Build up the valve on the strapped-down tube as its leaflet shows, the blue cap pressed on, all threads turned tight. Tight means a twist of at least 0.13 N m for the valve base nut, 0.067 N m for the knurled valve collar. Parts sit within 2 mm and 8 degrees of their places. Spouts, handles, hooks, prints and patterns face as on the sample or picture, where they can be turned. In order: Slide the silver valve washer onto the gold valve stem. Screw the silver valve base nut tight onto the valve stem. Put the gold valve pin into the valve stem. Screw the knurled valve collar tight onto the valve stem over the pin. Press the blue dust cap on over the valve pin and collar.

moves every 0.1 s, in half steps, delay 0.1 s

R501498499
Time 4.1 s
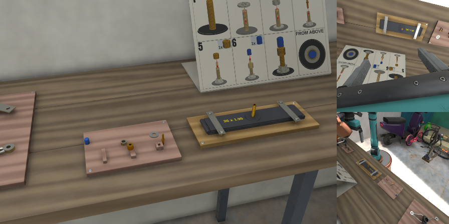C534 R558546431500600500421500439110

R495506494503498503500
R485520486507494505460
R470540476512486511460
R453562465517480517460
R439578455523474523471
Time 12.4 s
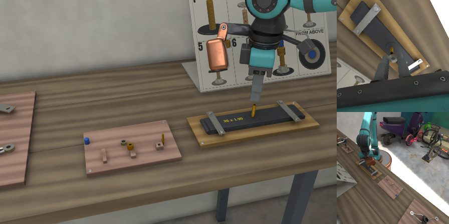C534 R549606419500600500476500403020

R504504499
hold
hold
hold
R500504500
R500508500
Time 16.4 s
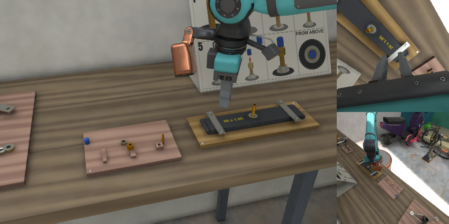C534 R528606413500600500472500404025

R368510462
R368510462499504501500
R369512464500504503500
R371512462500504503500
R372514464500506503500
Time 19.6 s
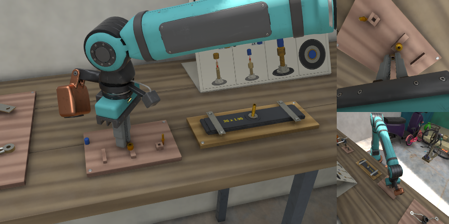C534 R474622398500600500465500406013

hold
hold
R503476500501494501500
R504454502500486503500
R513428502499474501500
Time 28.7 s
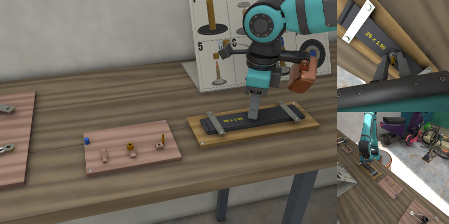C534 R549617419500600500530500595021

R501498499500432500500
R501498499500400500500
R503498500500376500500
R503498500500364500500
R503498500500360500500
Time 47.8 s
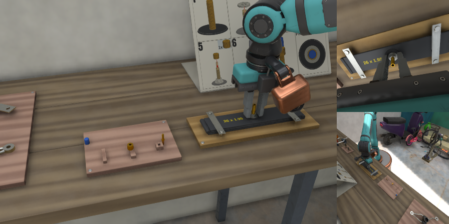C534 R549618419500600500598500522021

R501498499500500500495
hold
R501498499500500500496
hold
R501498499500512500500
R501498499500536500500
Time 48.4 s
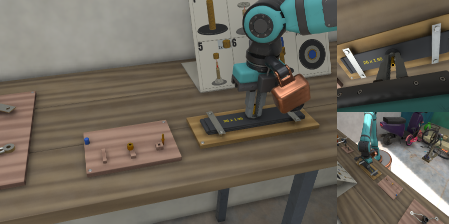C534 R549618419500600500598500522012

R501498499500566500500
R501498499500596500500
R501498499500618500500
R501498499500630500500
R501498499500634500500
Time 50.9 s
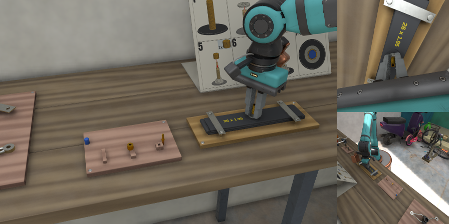C534 R549618419500600500431500572013

hold
hold
hold
R501498499500502500510
R503498500500502500508
hold
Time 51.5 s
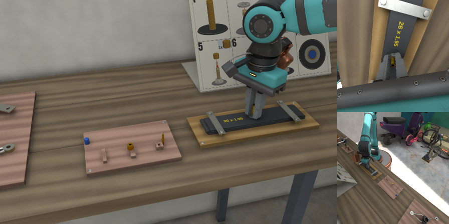C534 R549618419500600500436500577015

hold
hold
hold
R501478499500494500500
R501458499500486500500
R497434497501474499500
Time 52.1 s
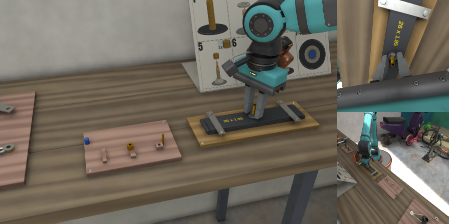C534 R549617419500600500435500576021

R493424495503464497500
R485434492506458495500
R477456489509454492496
R470476487512454492500
R464488486513454491500
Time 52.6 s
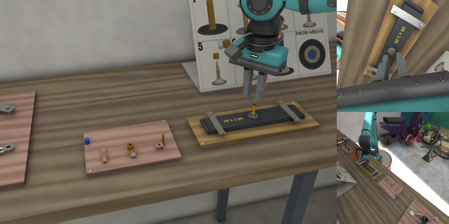C534 R546605418503600504418500557017

R463494485515454492500
R463498485516454494500
R463500485516454497500
R461500486516454497500
R461500486516454497500
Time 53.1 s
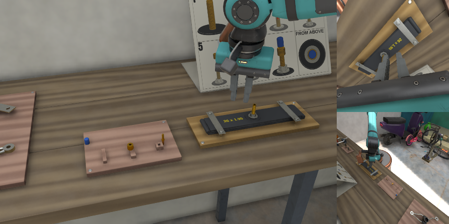C534 R539604415504599516404500527017

R460500485517454498500
R458498486518454500500
R458498486517454501500
R458498486517454501500
R457500485517454504500
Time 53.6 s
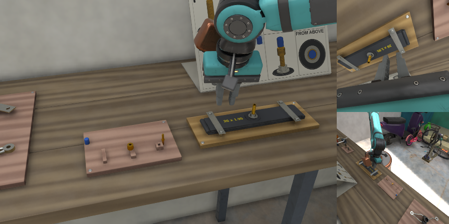C534 R530605412499596528400500495017

R459500483517454504500
R459498483517454507500
R456498483517452507500
R456498483515454508500
R456498483515454508500
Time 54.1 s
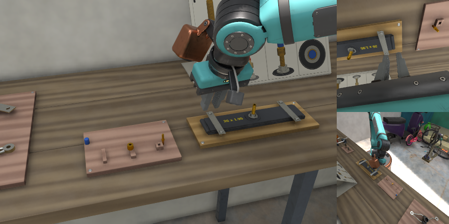C534 R521605409486592537407500463017

R456498483514454509500
R457498482515454511500
R456498480513454512500
R455496479513454512500
R455496479512454513500
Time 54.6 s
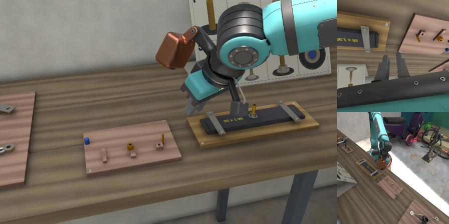C534 R511605406468587538424500435017

R455496479512452513500
R455498479510452515500
R456500477509454516500
R456502477509454516500
R458508476506454516500
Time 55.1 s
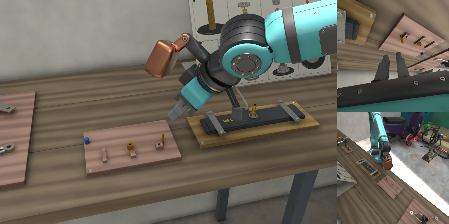C534 R501606401448580531449500414017

R459514478506458516500
R470524484503468513500
R481528490502478509500
R492524494
hold
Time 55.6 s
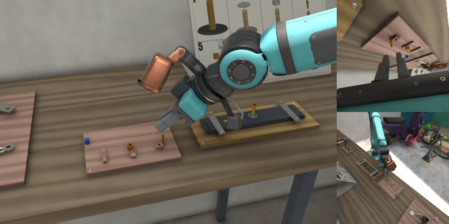C534 R494610398436574520471500404017

hold
hold
hold
R503508500
R503518500
R503526500
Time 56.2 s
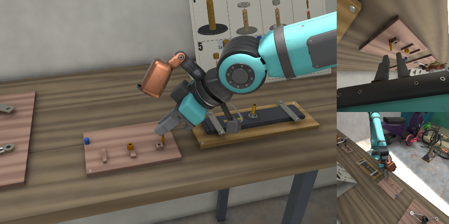C534 R494612398435574519472500404017

R503524500
R503516500
R503508500
hold
hold
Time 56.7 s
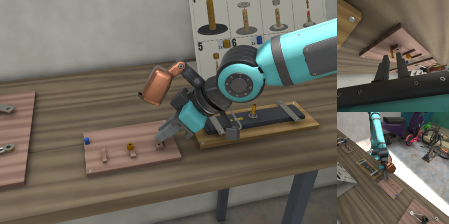C534 R494616398435574519472500404017

R501498499500500500493
hold
R501498499501500501495
R503496500
R503496500500500500497
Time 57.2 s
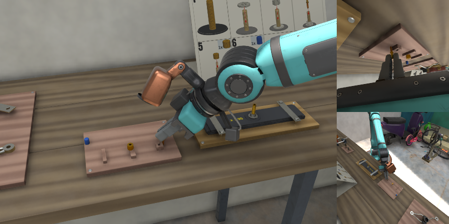C534 R494616398435574519472500404005

R503496500
hold
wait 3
R503476500
R508456501
R539438514501504501500
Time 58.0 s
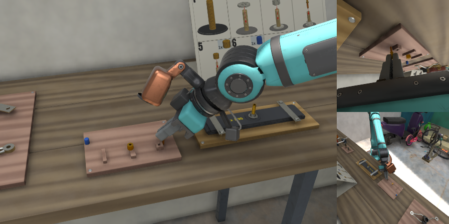C534 R494616398435574519472500404003

R573434529501510501500
R608442543500516500500
R626454552500518500500
R634466555500520500500
R638472557500520500500
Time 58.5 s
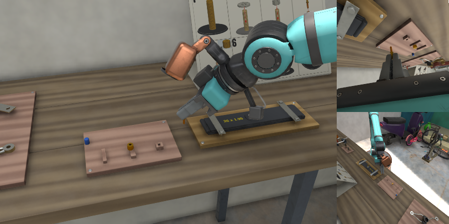C534 R508605403436574523466500406003

R641476557500522500500
R641480557501522499500
R630486553501520499500
R616494547501518499500
R588508537
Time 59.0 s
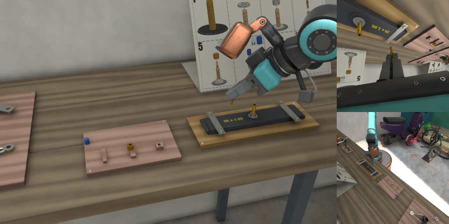C534 R535600415440573532453500412003

R561516524500510500500
R535518515
hold
hold
hold
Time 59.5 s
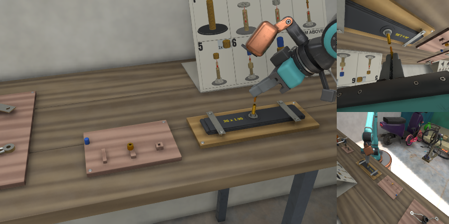C534 R548603420442573535448500415003

hold
R501504499
R501510499
R501512499
R501512499
hold
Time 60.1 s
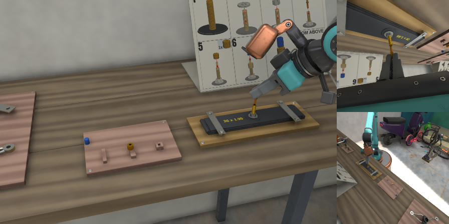C534 R548604420442573535447500415003

hold
R501500499
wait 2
R501506499
R501514499
R501520499
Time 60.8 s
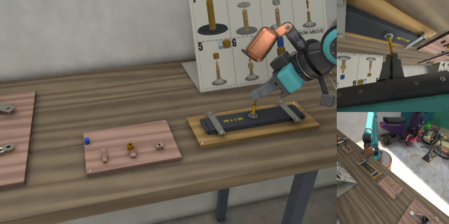C534 R548605420442573535447500415003

R501520499
R501516499
hold
hold
hold
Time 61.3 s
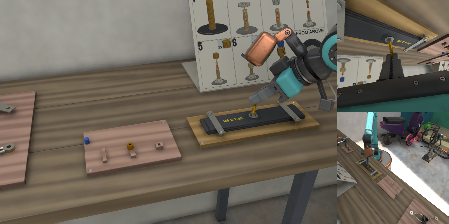C534 R548608420442573536447500415003

R501502499
R501500499500500497514
R501498499
hold
hold
hold
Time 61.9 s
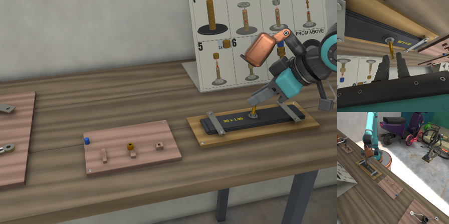C534 R548608420442574536447500415017

hold
R501478499
R497460497499498499500
R478450487496488496500
R453454477492476488508
R431472467491466481500
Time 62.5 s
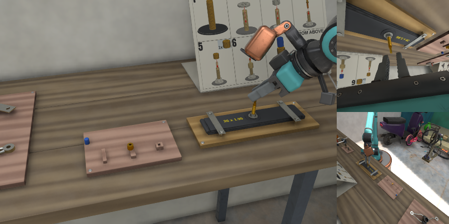C534 R547603419443574534449500414017

R419486462491462478500
R415500458490458477500
R415508458492458475500
R413512459492456475500
R415512461494456476500
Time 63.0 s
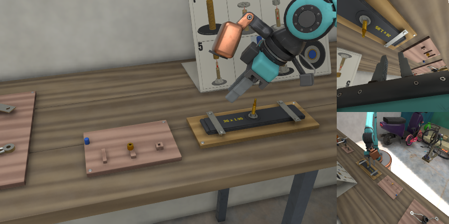C534 R531601413448584515472501404025

R416512462496458474500
R417512461499458474500
R417512461499458474500
R417512464500458476500
R419512465502458475500
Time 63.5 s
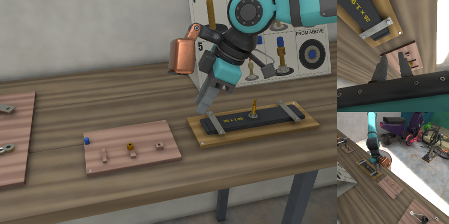C534 R514604405463593500502501400025

R419512465504458475500
R419510465506458473500
R417510467507458475500
R418512468507456475500
R418516471509458476500
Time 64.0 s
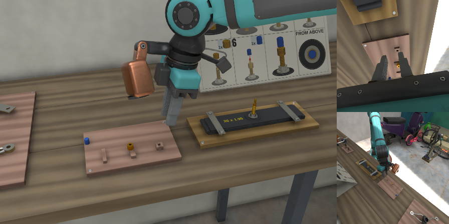C534 R497607398481598494531501405025

R421520471510458478500
R425526473511462479500
R443534478511470485500
R463536485508480491500
R483526493
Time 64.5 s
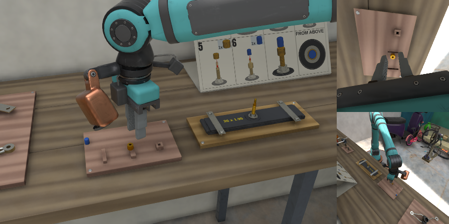C534 R481612393498600499556500417025

R495514497
hold
hold
hold
hold
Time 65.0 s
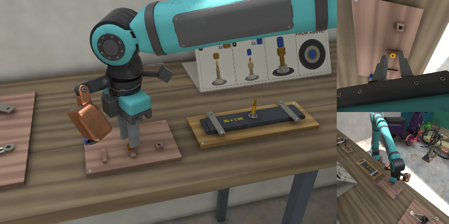C534 R478616392500600500560500420025

R503506500
R503514500
R501520501
R501520501
R503514500
hold
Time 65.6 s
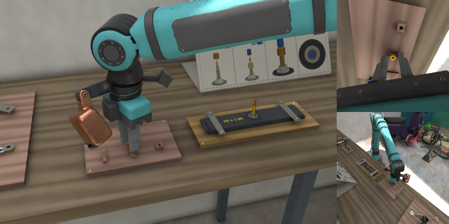C534 R478619392500600500560500420025

hold
hold
R501496499500500500495
hold
R501496499500500500495
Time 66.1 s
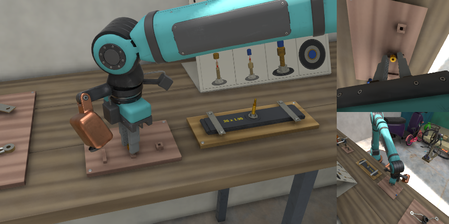C534 R478620392500600500560500420020

hold
R503498500500500500495
hold
R503498500500500500496
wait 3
R503478500500494500500
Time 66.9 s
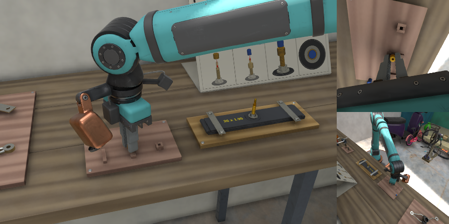C534 R478620392500600500560500420012

R504458502500486500500
R519440507500472500500
R538438512500462500500
R558448521500456500500
R574460526500454500500
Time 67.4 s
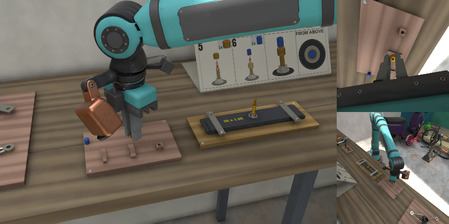C534 R481612393500600500572500431012

R583472531500452500500
R587476532500450500500
R591480534500450500500
R593482535500450500500
R591484534500450500500
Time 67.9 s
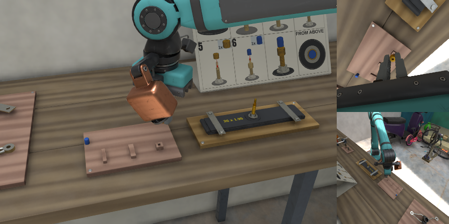C534 R498607399500600500591500459012

R593484535500450500500
R593486533501452499500
R594484534501452499500
R593484533501452499500
R593484535500450500500
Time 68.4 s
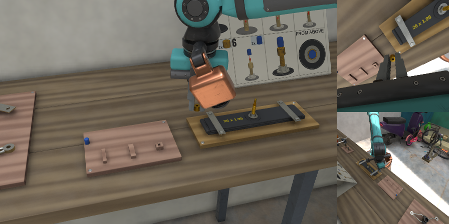C534 R516604406500600500600500493012

R591484534500450500500
R593484535500450500500
R593486533501450499500
R593488535501452499500
R591494534501452499500
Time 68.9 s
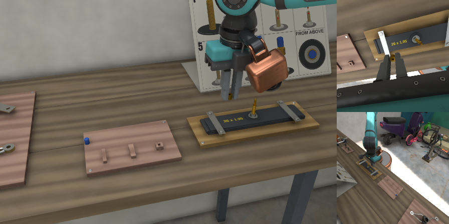C534 R535601413499600500596501528012

R586498531501456499500
R568510525501464499500
R547518517500476500500
R526520509
R513510502500494500500
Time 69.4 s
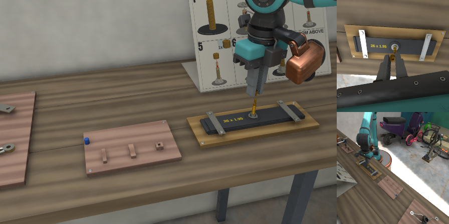C534 R549603419500600500586500552012

hold
hold
hold
R501506499
R501514499
R503520500
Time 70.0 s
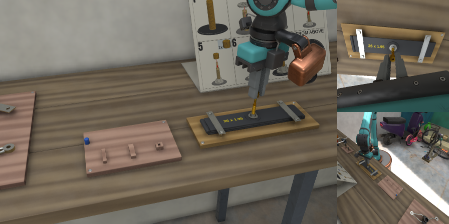C534 R549604419500600500585500553012

R503522500
R501520501
R500518500
R501514499
R501512499
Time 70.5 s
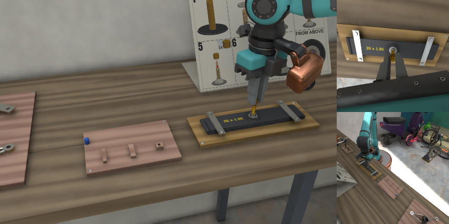C534 R549609419500600500585500553012

R501508499
R501508499
hold
hold
hold
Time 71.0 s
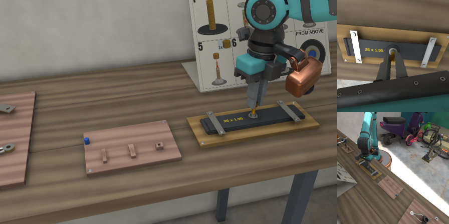C534 R549611419500600500585500553012

R501500499500524500500
R501500499500552500500
R501500499500586500500
R501500499500612500500
R501500499500630500500
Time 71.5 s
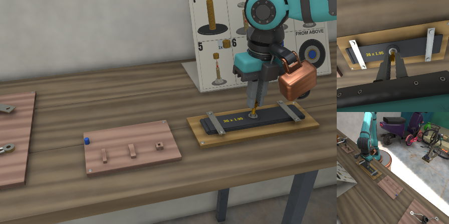C534 R549611419500600500597500525012

R501500499500638500500
R501500499500642500500
R501500499500642500500
R501500499500642500500
R501500499500642500500
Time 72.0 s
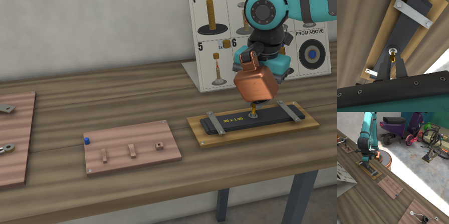C534 R549611419500600500576500435012

R501500499500642500500
R501500499500642500500
R501500499500642500500
R501500499500642500500
R501500499500642500500
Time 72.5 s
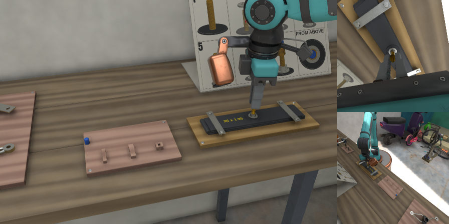C534 R549611419500600500488500401012

R501500499500642500500
R501500499500642500500
R501500499500642500500
R501500499501644501500
R501500499501644501500
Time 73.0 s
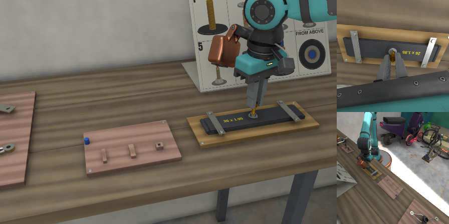C534 R549611419500600500410500456012

R501500499500642500500
R501500499500642500500
R501500499500642500500
R501500499500642500500
R501500499500642500500
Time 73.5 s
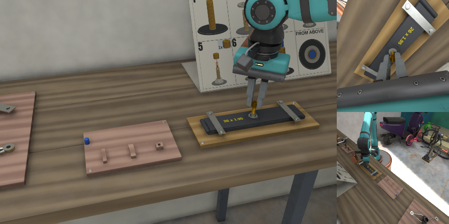C534 R549611419500600500414500551012

R501500499500642500500
R501500499500642500500
R501500499500640500500
R501500499500622500500
R501500499500600500500
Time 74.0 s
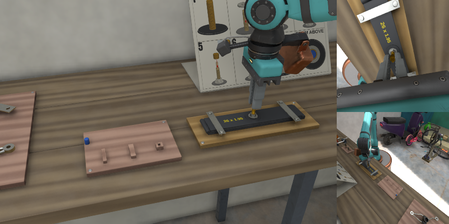C534 R549611419500600500494500600012

R501500499500564500500
hold
hold
hold
R501500499500502500500
